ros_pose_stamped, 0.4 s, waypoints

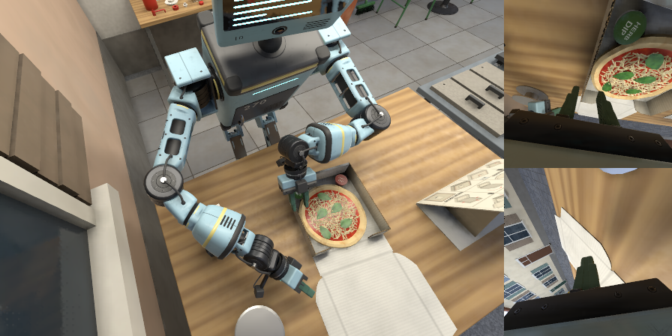R 733 -180 69, 69 44 -58, -54 -22 -81, 0. L 501 -77 111, 53 -8 -85, 15 99 0, 33. Base. Camera 707 -316 835, -48 19 -86, 43 90 -4
right_pose: {position: {x: 0.7327, y: -0.1797, z: 0.0689}, orientation: {x: -0.756, y: 0.468, z: -0.198, w: 0.414}}
right_gripper: {position: 0.0000}
left_pose: {position: {x: 0.5013, y: -0.0766, z: 0.1111}, orientation: {x: 0.070, y: 0.958, z: -0.021, w: 0.276}}
left_gripper: {position: 0.0329}
base: {forward: 0.0000, left: 0.0000, turn_left: 0.000}

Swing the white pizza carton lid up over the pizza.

right_pose: {position: {x: 0.7343, y: -0.1861, z: 0.0676}, orientation: {x: -0.785, y: 0.408, z: -0.212, w: 0.415}}
right_gripper: {position: 0.0003}
left_pose: {position: {x: 0.5012, y: -0.0767, z: 0.1116}, orientation: {x: 0.071, y: 0.958, z: -0.022, w: 0.276}}
base: {forward: -0.0001, left: 0.0000, turn_left: 0.000}
